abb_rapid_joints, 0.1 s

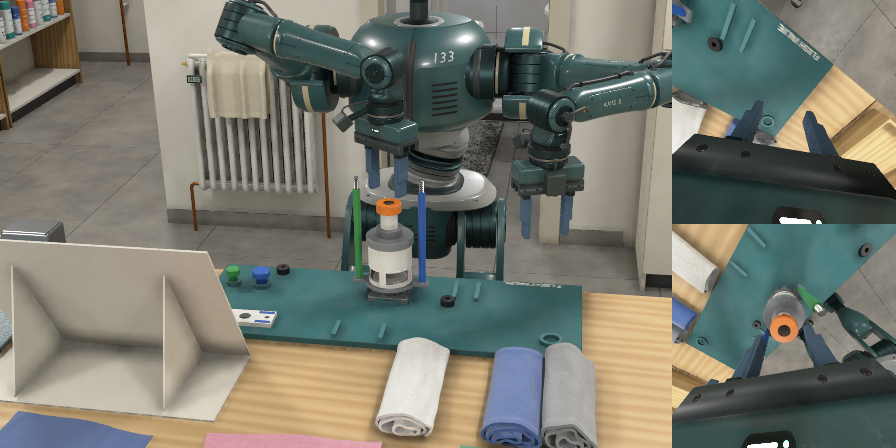R joints 120 12 -107 91 -61 80 -73, 429 1 229, 1 0 -100, -58 -82 -1, 54. L joints 104 59 -99 107 98 -90 -111, 440 274 167, 1 0 -100, -35 94 0, 56. Torso joints 415. Base. Camera 2061 303 886, -89 -22 -40, -22 98 -4
T_ROB_R: MoveAbsJ [120.0,12.4,-107.4,91.4,-60.8,80.0,-72.8], vmax, fine, tool0;
T_ROB_R: g_MoveTo 54.0;
T_ROB_L: MoveAbsJ [104.1,58.8,-99.3,107.2,97.5,-90.2,-111.4], vmax, fine, tool0;
T_ROB_L: g_MoveTo 56.3;
Set_torso [414.6];
Set_base [0.0,0.0,0.0];

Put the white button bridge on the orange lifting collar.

T_ROB_R: MoveAbsJ [119.5,12.4,-107.5,86.9,-60.6,81.9,-74.8], vmax, fine, tool0;
T_ROB_R: g_MoveTo 57.0;
T_ROB_L: MoveAbsJ [104.1,58.7,-99.3,107.1,97.6,-90.2,-111.4], vmax, fine, tool0;
Set_base [-0.1,0.1,0.0];
